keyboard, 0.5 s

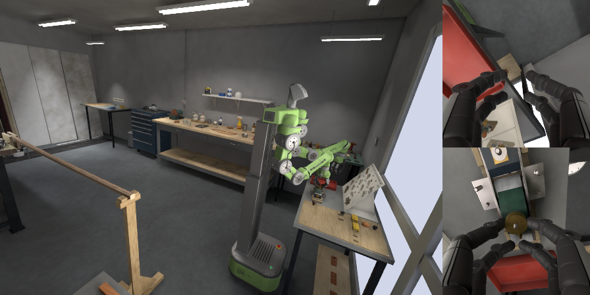R 839 703 1357, 9 99 11, -75 0 66, 26, tips 18 -21 147, 18 21 147, -18 11 143, -18 -10 143. L 1081 669 1581, 0 100 0, 89 0 46, 26, tips 18 21 146, 18 -21 147, -18 -21 147, -18 21 147. Base. Camera 766, 3 32 95, 100 -8 0

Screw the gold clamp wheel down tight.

R> d4 s17 e62 x15 L> x1
